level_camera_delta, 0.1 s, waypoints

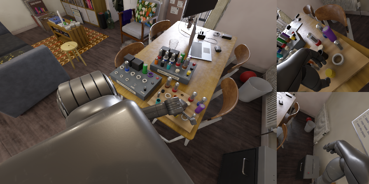R 597 117 33, 0 100 0, 85 0 53, 96, tips 15 -12 123, 21 106 124, 4 106 125, -13 107 122, -28 104 102. L 244 638 296, 0 100 0, -74 0 -67, 37, tips 15 -21 124, 24 -73 126, 6 -73 125, -10 -40 66, -22 -39 60. Base. Head 58 54. Camera 1452, 0 81 58, 100 0 0

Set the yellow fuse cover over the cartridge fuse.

R500500500500500500500 L500518499500500500499t500500500i500500500m500500500l501499499 B500500500 E498499
